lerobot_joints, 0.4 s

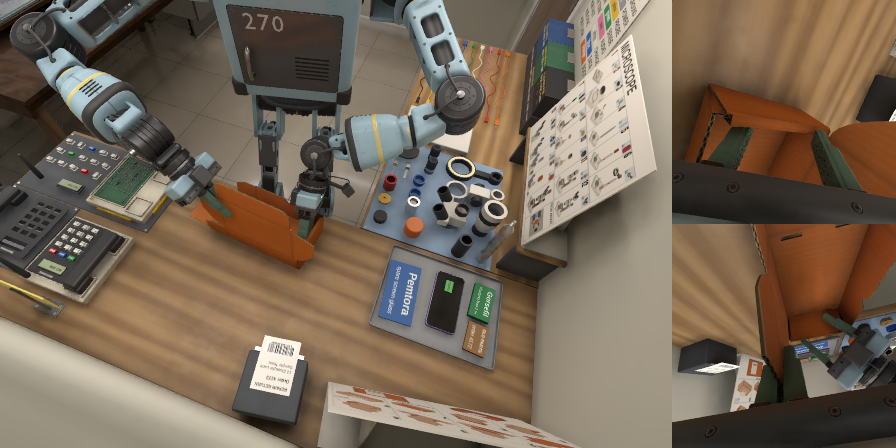R joints 75 45 -85 104 81 -38 -16, 477 -85 948, 26 66 -71, -94 35 -2, 3. L joints 80 28 -108 105 27 -66 1, 472 85 856, 58 -9 -81, 80 -12 59, 64. Torso joints 509. Base. Camera 907 141 1612, -53 2 -85, -6 100 7
{"right_j1.pos": 74.8, "right_j2.pos": 45.5, "right_j3.pos": -84.5, "right_j4.pos": 104.0, "right_j5.pos": 80.6, "right_j6.pos": -38.1, "right_j7.pos": -16.3, "right_grip.pos": 2, "left_j1.pos": 80.4, "left_j2.pos": 28.0, "left_j3.pos": -107.7, "left_j4.pos": 105.5, "left_j5.pos": 26.5, "left_j6.pos": -65.7, "left_j7.pos": 1.2, "left_grip.pos": 58, "t1.pos": 508.6, "forward.pos": 0.0, "left.pos": 0.0, "turn_left.pos": 0.0}

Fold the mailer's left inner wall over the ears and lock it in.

{"right_j1.pos": 75.0, "right_j2.pos": 45.6, "right_j3.pos": -84.3, "right_j4.pos": 103.7, "right_j5.pos": 83.6, "right_j6.pos": -39.1, "right_j7.pos": -19.1, "right_grip.pos": 0, "left_j1.pos": 81.1, "left_j2.pos": 28.0, "left_j3.pos": -107.1, "left_j4.pos": 105.7, "left_j5.pos": 28.9, "left_j6.pos": -65.7, "left_j7.pos": 0.3, "left_grip.pos": 57, "t1.pos": 507.5, "forward.pos": 0.0, "left.pos": -0.1, "turn_left.pos": 0.0}
